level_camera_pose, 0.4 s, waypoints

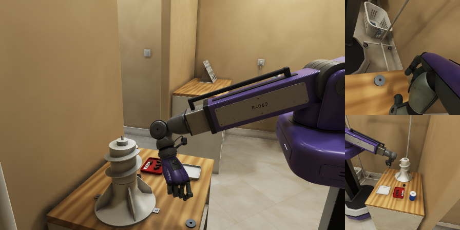R 34 480 606, 0 100 0, 48 0 -88, 24, tips 16 18 106, 17 78 105, 6 36 87, -9 31 78, -18 32 70. Camera 584, 1 30 95, 100 -2 0
R508620402500600500548500412024t500500500i500500500m500500500r500500500l500500500

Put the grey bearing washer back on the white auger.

R520637398500600500549500413025i500501500m500500501l500500501
